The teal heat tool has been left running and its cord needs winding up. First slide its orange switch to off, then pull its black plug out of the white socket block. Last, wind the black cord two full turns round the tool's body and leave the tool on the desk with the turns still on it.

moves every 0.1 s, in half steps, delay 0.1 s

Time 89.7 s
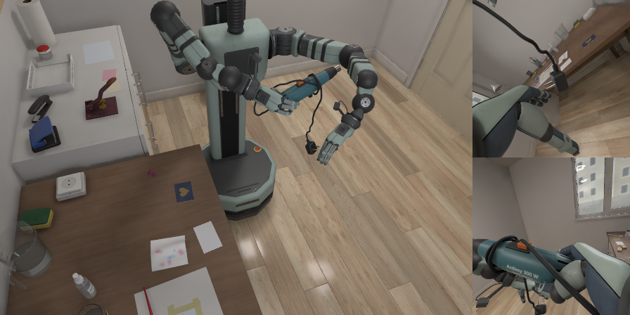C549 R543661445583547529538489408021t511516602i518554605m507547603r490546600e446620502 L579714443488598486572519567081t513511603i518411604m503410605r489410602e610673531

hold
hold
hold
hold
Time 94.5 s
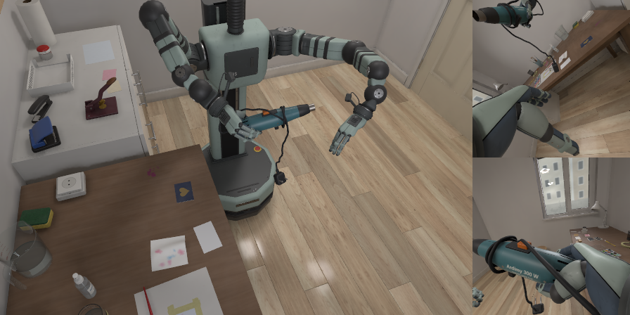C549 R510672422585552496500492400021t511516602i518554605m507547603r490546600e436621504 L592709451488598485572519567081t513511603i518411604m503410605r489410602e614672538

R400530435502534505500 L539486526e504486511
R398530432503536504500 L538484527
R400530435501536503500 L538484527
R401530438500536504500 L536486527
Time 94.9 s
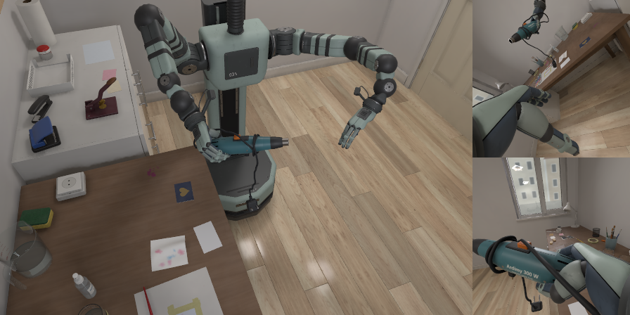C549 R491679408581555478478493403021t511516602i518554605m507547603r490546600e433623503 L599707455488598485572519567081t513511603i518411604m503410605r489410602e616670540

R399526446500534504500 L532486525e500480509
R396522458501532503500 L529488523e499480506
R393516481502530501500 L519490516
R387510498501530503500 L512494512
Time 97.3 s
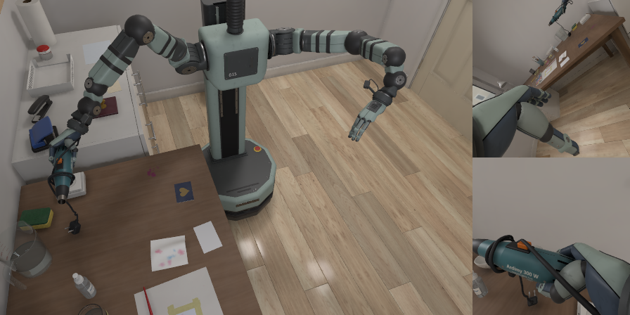C549 R366699417515563424404493475021t511516602i518554605m507547603r490546600e425629498 L607704460488598486572518567081t513511603i518411604m503410605r489410602e617666544

R534530512
R550530516
R565528518
R574526521
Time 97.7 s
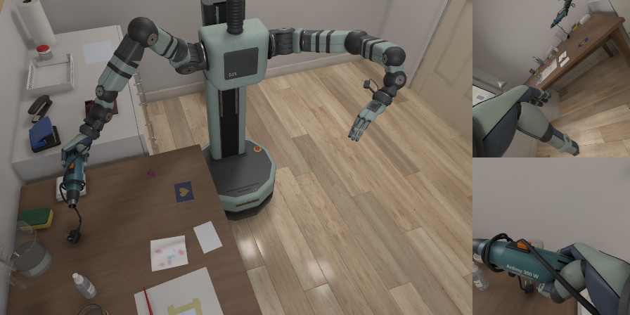C549 R374706419514562423403493477021t511516602i518554605m507547603r490546600e428630496 L607704460488598486572518567081t513511603i518411604m503410605r489410602e617666544

R582524523
R586526525
R582530523
R578536523500500500500
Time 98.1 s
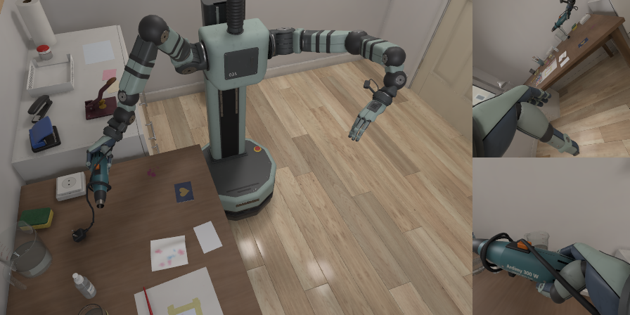C549 R391712423514562423403493477021t511516602i518554605m507547603r490546600e437628495 L608704460488598486572518567081t513511603i518411604m503410605r489410602e617666544

R573542520502500501500e557520470
R566548519504500502500
R563554517504500500500
R558556518503500499500
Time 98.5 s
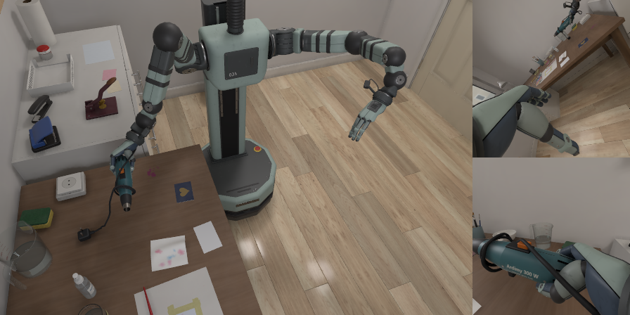C549 R408724427513565425403492477021t511516602i518554605m507547603r490546600e451633488 L608704460488598486572518567081t513511603i518411604m503410605r489410602e617666544

R552556517503500499500
R545556513504500502500
R537554511
R530554511502500501500
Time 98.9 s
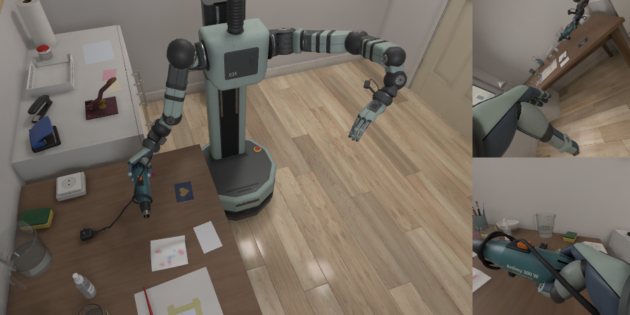C549 R418736430512567427403492476021t512516602i518554605m507547603r490546600e460644480 L608704460488598485572518567081t513511603i518411604m503410605r489410602e617666544

R526552511503500499500
R522550509
R516540508502500501500
R511526505
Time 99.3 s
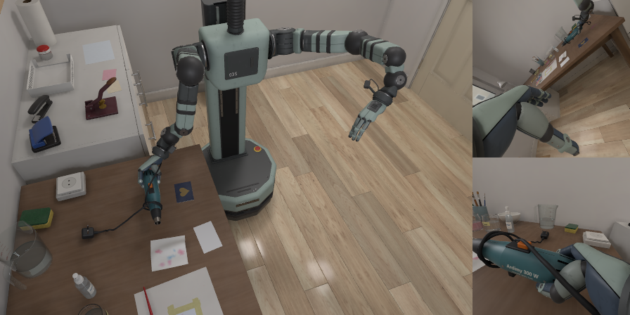C549 R422746431512568428403492476021t511516602i518554605m507547603r490546600e464652477 L608704460488598485572518567081t513511603i518411604m503410605r489410602e617666544

R506510505
R503502504
hold
hold
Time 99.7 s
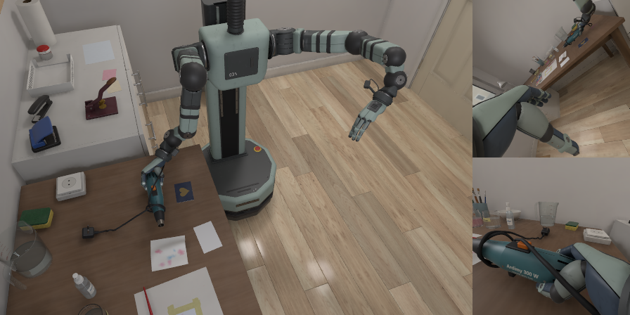C549 R424749432512569428403492476021t512516602i518554605m507547603r490546600e466656475 L608704460488598485572518567081t513511603i518411604m503410605r489410602e617666544

Re506502501
Re525508503
Re550516507
Re560522509
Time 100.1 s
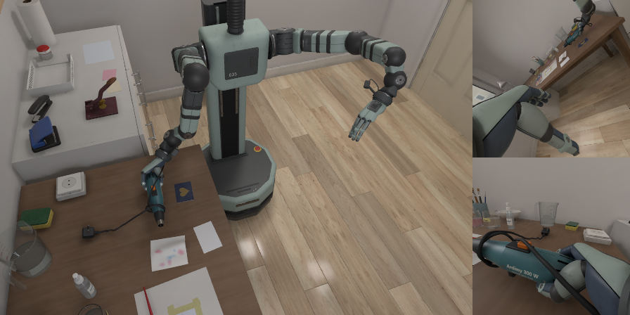C549 R423748431512569428403492476021t512516602i518554605m507547603r490546600e468657476 L608704460488598486572518567081t513511603i518411604m503410605r489410602e617666544

Re555526511
R496496500496496498500e533520505
R492494494493488496500e494510495
R487494489490480493500e469506487
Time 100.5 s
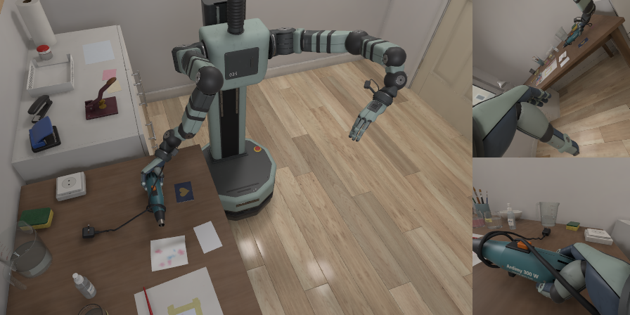C549 R423748431515567427404492473021t512516602i518554605m507547603r490546600e477662477 L608704460488598485572519567081t513511603i518411604m503410605r489410602e617666544

R487496487487474491500
R487494485484472492500
R487494485486474493500
R486492484486474493500
